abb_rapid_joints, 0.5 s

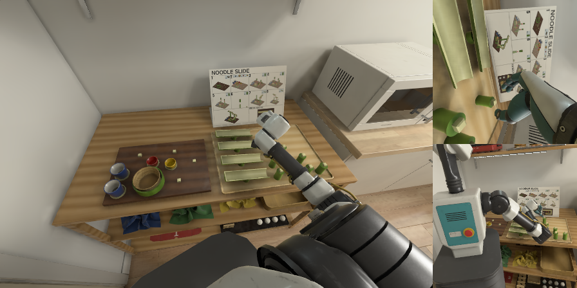R joints 2 43 101 2 -61 2, 465 -551 903, 4 -64 -76, 100 2 4, 51, tips 15 14 124, 24 80 125, 7 80 126, -10 40 66, -21 38 59. Torso joints 352. Base. Head -29 47. Camera 77 -43 1451, 57 -32 -75, -48 -88 1
MoveAbsJ [1.5,43.2,100.8,1.8,-61.0,1.7], vmax, fine, tool0;
g_MoveTo 50.6;
Set_thumb [14.6,14.1,124.5];
Set_index [23.9,79.8,125.1];
Set_middle [6.8,79.7,125.5];
Set_ring [-9.8,40.4,66.0];
Set_little [-21.5,38.5,59.1];
Set_torso [351.9];
Set_base [0.0,0.0,0.0];
Set_head [-28.6,46.9];

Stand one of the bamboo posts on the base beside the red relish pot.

MoveAbsJ [-0.3,55.6,98.9,27.6,-55.7,2.5], vmax, fine, tool0;
g_MoveTo 50.7;
Set_thumb [14.9,13.6,124.5];
Set_index [23.9,80.5,126.0];
Set_middle [6.8,79.1,125.5];
Set_ring [-9.8,40.4,66.1];
Set_little [-21.3,38.5,59.1];
Set_base [-0.1,0.2,0.0];
